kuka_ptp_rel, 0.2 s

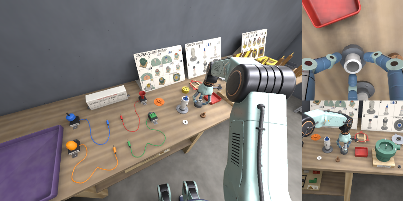R joints 19 38 72 4 60 -171, 551 -195 47, 0 0 -100, -87 49 0, 48, tips 0 -32 147, 28 16 147, -28 16 147. Torso joints 189. Camera 57 202 618, 68 -7 -73, -10 -100 0

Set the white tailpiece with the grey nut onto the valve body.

GRIP(34.5)
SET_thumb({thumb_x 0.0, thumb_y 9.2, thumb_z 0.0})
SET_index({index_x -9.1, index_y -4.6, index_z 0.3})
SET_middle({middle_x 8.6, middle_y -5.4, middle_z 0.3})
